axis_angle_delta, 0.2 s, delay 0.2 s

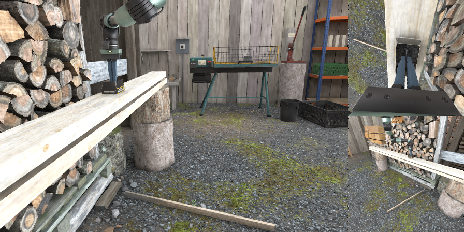R 446 -81 796, 0 0 -100, 100 0 0, 4. Camera 61 987 919, 11 -96 -25, -99 -11 -2

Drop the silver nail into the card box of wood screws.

position: 0.0 0.0 0.0; rotation: 0.01 -0.08 -1.00 0.5; gripper: 1.6
